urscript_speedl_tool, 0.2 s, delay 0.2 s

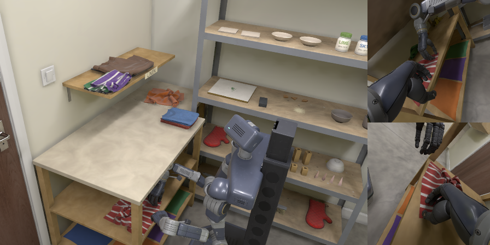R -58 1352 1351, -1 100 -2, -50 -2 -87, 22, tips 15 28 124, 21 64 125, 4 66 125, -13 62 122, -28 64 110. L -27 1306 1145, -14 96 24, 29 27 -92, 36, tips 15 -21 125, 21 -72 125, 4 -72 125, -13 -73 122, -28 -75 109. Base. Camera 1837, 4 50 86, 100 -7 0

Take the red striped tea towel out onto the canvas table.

speedl(in_tool([0.000, 0.000, 0.000, 0.00, 0.00, 0.00]), a=5) # right
rq_move(247) # right
set_thumb([0.001, 0.034, -0.009]) # right
set_index([0.000, -0.016, -0.002]) # right
set_middle([0.000, -0.012, -0.003]) # right
set_ring([0.000, 0.000, 0.000]) # right
set_little([0.000, 0.000, 0.000]) # right
speedl(in_tool([0.000, 0.000, 0.000, 0.00, 0.00, 0.00]), a=5) # left
rq_move(159) # left
set_thumb([0.000, 0.000, 0.000]) # left
set_index([0.000, 0.000, 0.000]) # left
set_middle([0.000, 0.000, 0.000]) # left
set_ring([0.000, 0.000, 0.000]) # left
set_little([0.000, 0.000, 0.000]) # left
set_base([0.000, 0.000, 0.00])
